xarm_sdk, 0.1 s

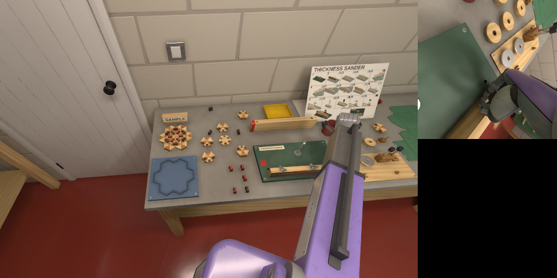R 631 -173 47, -56 28 -78, 32 -80 -51, 0, tips 17 35 121, 17 62 122, 7 31 72, -8 28 66, -16 31 57. Base. Camera 27 196 831, 57 20 -80, 33 -94 0
arm.set_servo_cartesian([630.7, -173.3, 46.6, -147.0, 20.9, 34.6])
arm.set_gripper_position(0)
arm.move_thumb(16.6, 34.7, 120.5)
arm.move_index(17.1, 62.3, 122.3)
arm.move_middle(6.8, 31.4, 72.1)
arm.move_ring(-7.8, 28.0, 65.9)
arm.move_little(-16.4, 30.6, 57.0)
base.move(0.0, 0.0, 0.0)

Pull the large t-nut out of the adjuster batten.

arm.set_servo_cartesian([630.4, -172.5, 46.1, -152.3, 21.7, 32.6])
arm.move_thumb(16.6, 33.7, 120.5)
arm.move_index(17.1, 63.1, 122.2)
arm.move_middle(6.8, 31.3, 73.7)
arm.move_ring(-7.8, 27.8, 67.5)
arm.move_little(-16.2, 30.2, 58.6)
base.move(-0.1, 0.0, 0.0)
